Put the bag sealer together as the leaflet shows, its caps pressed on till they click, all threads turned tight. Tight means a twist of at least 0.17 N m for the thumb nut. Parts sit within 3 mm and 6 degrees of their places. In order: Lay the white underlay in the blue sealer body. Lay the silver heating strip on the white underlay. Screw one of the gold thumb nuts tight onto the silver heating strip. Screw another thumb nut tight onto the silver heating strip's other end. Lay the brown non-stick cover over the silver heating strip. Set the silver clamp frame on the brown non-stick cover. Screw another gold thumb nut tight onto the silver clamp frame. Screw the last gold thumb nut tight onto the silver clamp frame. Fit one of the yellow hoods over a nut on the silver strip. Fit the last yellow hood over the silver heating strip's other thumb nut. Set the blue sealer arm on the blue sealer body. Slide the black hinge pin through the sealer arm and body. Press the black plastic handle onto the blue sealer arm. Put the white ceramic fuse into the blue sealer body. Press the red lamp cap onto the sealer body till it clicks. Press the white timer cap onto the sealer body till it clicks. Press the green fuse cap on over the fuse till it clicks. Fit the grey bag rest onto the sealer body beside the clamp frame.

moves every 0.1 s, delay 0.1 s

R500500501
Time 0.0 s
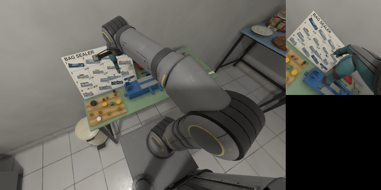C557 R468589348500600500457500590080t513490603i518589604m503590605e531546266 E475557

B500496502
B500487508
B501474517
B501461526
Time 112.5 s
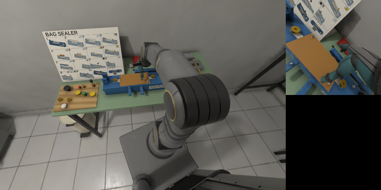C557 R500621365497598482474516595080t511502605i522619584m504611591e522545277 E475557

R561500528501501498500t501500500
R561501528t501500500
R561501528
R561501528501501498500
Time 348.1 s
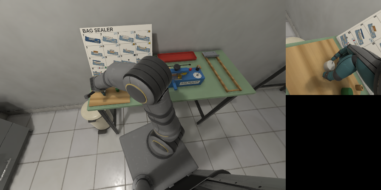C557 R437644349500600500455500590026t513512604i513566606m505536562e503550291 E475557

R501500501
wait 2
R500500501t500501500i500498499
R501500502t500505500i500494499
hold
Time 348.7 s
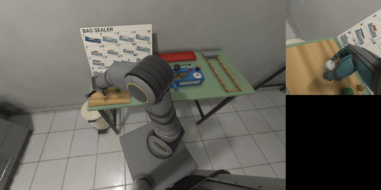C557 R437644349500600500455500589025t513513604i513565605m505536562e503550291 E475557

Rt500505500
Rt500504500i500497500
Rt500504500i500497500
Rt499504500
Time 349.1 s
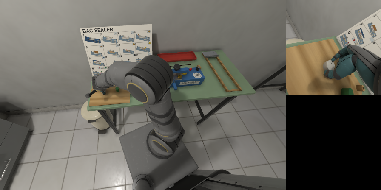C557 R438644350500600500455500589016t513519604i513559605m505536562e503550291 E475557

Rt499504500i499497500
Rt500499500i500499500
Rt500504499i500497499
Rt501509498i501492498m500500498
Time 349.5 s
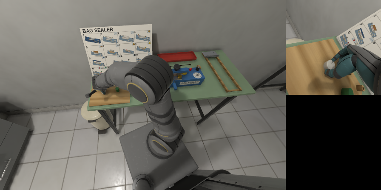C557 R438644350500600500455500589015t513520605i513558605m505536562e503550291 E475557

Rt501514497i501488497m500500497
Rt501512497
Rt501512497i501488497m500500497
Rt501512497i502488497m500500497
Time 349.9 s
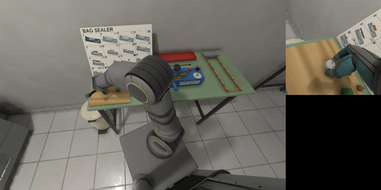C557 R438644350500600500455500589012t513522604i512557605m505536559e503550291 E475557

hold
R500498501m500500497
R502489501500501500500
R507479502
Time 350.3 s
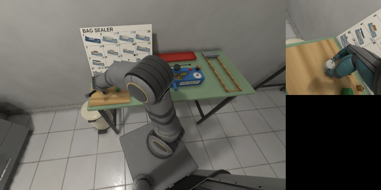C557 R438644350500600500455500589012t513522604i513557605m505536556e503549291 E475557

R523468504500503500500t501513497m500500498
R540463506500505500500
R553461508500506500500
R558462509500506500500m500501499
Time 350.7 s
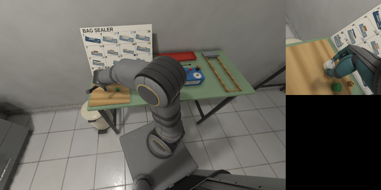C557 R449631351500600500460500592012t513522604i513557605m505536554e514546284 E475557

R559463509500506500500
R559464509500506500500
R560465509499506499500
R561466510499506499500
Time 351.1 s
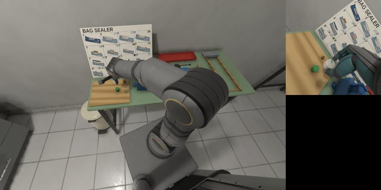C557 R466620354499600501465499594011t513523604i513556605m505537553e526545273 E475557

R563471510499506499500
R565476510500506500500
R567483511500506499500
R569488511500506499500
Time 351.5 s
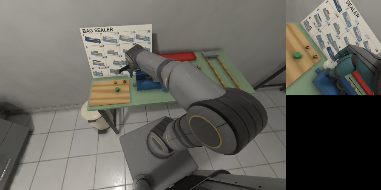C557 R488610357499600500472499596011t513523604i513556605m505537553e535547264 E475557

R569492511499506499500
R569493511500506500500
R569493511500507500500
R569493511500507499500e511504497
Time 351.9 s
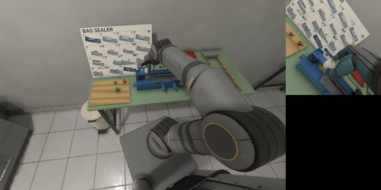C557 R512607361499600500479500598011t513523604i513556605m505537553e540549260 E475557

R569494511500507499500
R569495511499506499500
R569497511500506499500
R568498511500506499500
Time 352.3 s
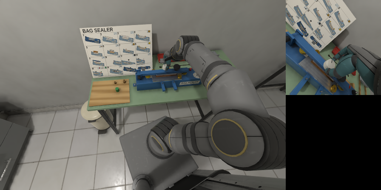C557 R539605365499600500487500599011t513523604i513556605m505537553e543550262 E475557

R568501511500506499500
R568505511500506499500e510500519
R566514511500506499500e514502521
R563522510500506499500e520505522
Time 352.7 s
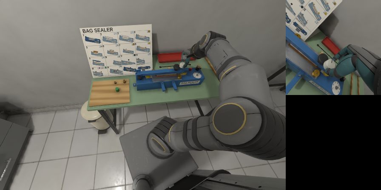C557 R560606368499600500493500600011t513523604i513556605m505537553e547550268 E475557

R558531510500506499500e525509521
R553536509500506499500
R541535507500505499500
R529527506500504499500
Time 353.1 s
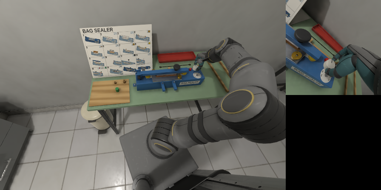C557 R581618371499600499501501600011t513523604i513556605m505537553e556554274 E475557

R514515504
R505507502
hold
hold
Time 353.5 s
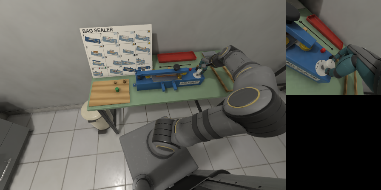C557 R585622372500600499503501600011t513523604i513556605m505537553e559556276 E475557

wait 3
R499499501
R498499501
hold
hold
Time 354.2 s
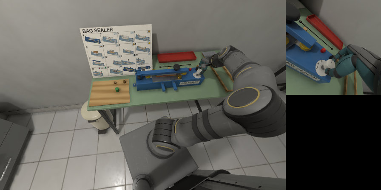C557 R585622372500600499503501600011t513523604i513556605m505537553e558556276 E475557

hold
R500502501500508501500
R501504500500514502500
R501506500500514502500
R501506500t502513496i501488497
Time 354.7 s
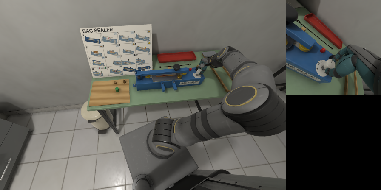C557 R585623372499600499513501599011t513523604i513556605m505537553e555554277 E475557

R500505500
R499504501
R500503502
R500503503
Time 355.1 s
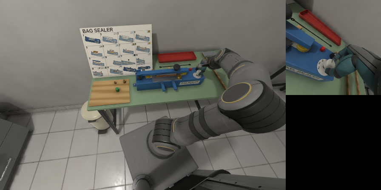C557 R585625372498600500517501599011t513524604i512557605m505537553e555554277 E475557

R500503502
R500504500
hold
R500503500
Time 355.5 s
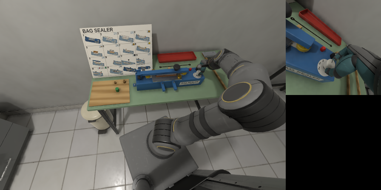C557 R585626372498600500516501599011t513523604i512557605m505537553e556554278 E475557

hold
hold
hold
R499503501t501519494i503480493
R499505501t502526490i505473489
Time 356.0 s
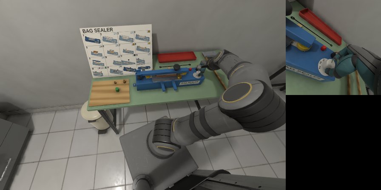C557 R585626372498600500516501599011t513523604i512557605m505537553e556554278 E475557

R499507501t502527489
R500507500t503528489i505473489
R500506500
R500507500
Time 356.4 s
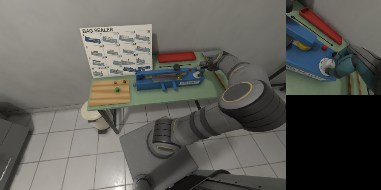C557 R585628372498600500517500599010t513524604i513556605m505537553e556554278 E475557

hold
hold
R500503501
R500501500
R500500500
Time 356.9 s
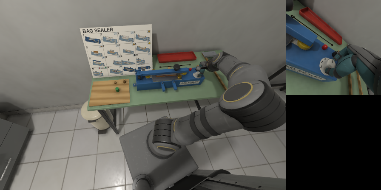C557 R585628372498600500517500599010t513523604i513555605m505537553e557554278 E475557

R500499500
hold
R499499501
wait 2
Rt501515496i502485496
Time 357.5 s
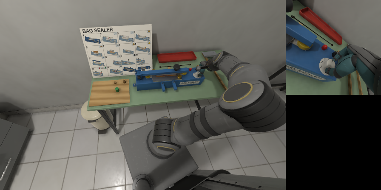C557 R585628372498600500516501599012t512522605i512557606m505537553e556554278 E475557

Rt500501500i500500501
Rt500499500i500501500
Rt500499500i500501500
Rt500499499i500502499
Rt500498500i500502500
Rt501493500i501507500m500499503
Ri501505500m500500505
Rt500496500i500503500m500500505
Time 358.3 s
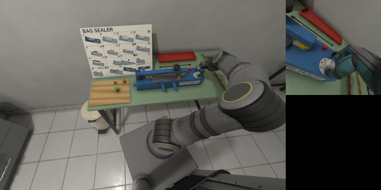C557 R585628372498600500516501599022t513515604i513564605m505537556e556554278 E475557

Rm500500505
Rm500500505
hold
Rm500500502
